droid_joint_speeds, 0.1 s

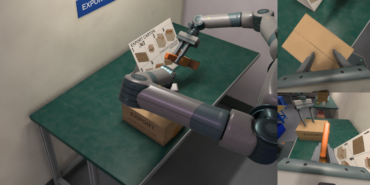R joints 78 69 -93 77 -36 63 -85, 632 -412 215, 20 77 -60, 96 -28 -5, 22. L joints 96 7 -115 100 81 -53 41, 563 -106 139, 14 -22 -97, -83 -55 0, 80. Torso joints 742. Base. Camera 98 959 1204, 37 -67 -64, -87 -49 0

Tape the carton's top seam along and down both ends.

[-0.29, -0.38, 0.37, -0.34, 0.69, 0.02, -0.32, 1.00, 0.00, 0.00, 0.00, 0.00, 0.00, 0.00, 0.00, 0.37, 0.001, 0.000, 0.000, 0.00]
